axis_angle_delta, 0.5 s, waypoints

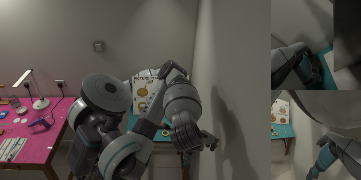R 330 -387 382, 0 0 -100, 100 0 0, 119, tips 21 -14 152, 30 130 154, 6 130 155. L 902 255 16, 2 0 -100, -81 58 -2, 17, tips 25 -32 133, 26 -84 135, 8 -54 84. Base. Camera -147 -704 1145, 42 67 -60, 81 -58 -8

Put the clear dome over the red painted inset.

right position: 0.0 0.0 0.0
left position: -0.4 0.5 1.1; rotation: -0.34 -0.93 -0.15 3.3; gripper: 1.4; thumb: -0.1 -0.2 0.0; index: 0.0 0.2 0.0; middle: 0.0 0.0 0.0
base: 0.0 0.0 0.0
